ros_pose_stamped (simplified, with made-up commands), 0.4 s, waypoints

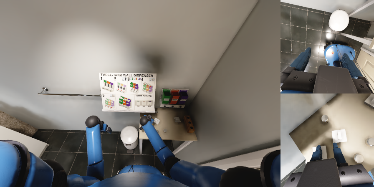R 546 -85 82, 50 -29 -82, -51 -86 -1, 35. L 382 300 166, 10 0 -99, 0 -100 0, 94. Base. Camera 110 3 926, 68 2 -74, 3 -100 0
right_pose: {position: {x: 0.5461, y: -0.0848, z: 0.0817}, orientation: {x: 0.918, y: -0.254, z: 0.294, w: 0.076}}
right_gripper: {position: 0.0352}
left_pose: {position: {x: 0.3822, y: 0.3002, z: 0.1661}, orientation: {x: 0.999, y: -0.001, z: 0.051, w: 0.001}}
left_gripper: {position: 0.0940}
base: {forward: 0.0000, left: 0.0000, turn_left: 0.000}

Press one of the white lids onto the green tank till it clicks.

right_pose: {position: {x: 0.5609, y: -0.0460, z: 0.0618}, orientation: {x: 0.920, y: -0.262, z: 0.280, w: 0.078}}
left_pose: {position: {x: 0.3822, y: 0.3001, z: 0.1661}, orientation: {x: 0.999, y: -0.001, z: 0.051, w: 0.001}}
